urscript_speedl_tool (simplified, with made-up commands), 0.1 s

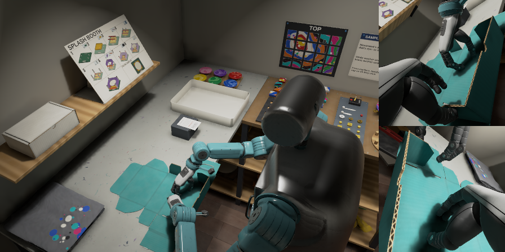R -74 1112 864, 1 100 0, -87 1 -49, 36, tips 15 20 124, 21 71 125, 4 73 125. L -103 1059 722, -8 98 18, 40 20 -89, 43, tips 15 -16 124, 21 -74 126, 4 -74 125. Base. Camera 1129, -3 64 77, 100 5 0

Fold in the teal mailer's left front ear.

right: speedl(in_tool([0.000, 0.000, 0.000, 0.00, 0.00, 0.00]), a=5)
right: rq_move(154)
right: set_thumb([0.000, 0.000, 0.000])
right: set_index([0.000, 0.000, 0.000])
right: set_middle([0.000, 0.000, 0.000])
left: speedl(in_tool([0.099, -0.048, 0.013, -0.38, -0.02, -0.01]), a=5)
left: rq_move(154)
left: set_thumb([0.000, 0.000, 0.000])
left: set_index([0.000, 0.000, 0.000])
left: set_middle([0.000, 0.000, 0.000])
set_base([0.000, 0.000, 0.00])
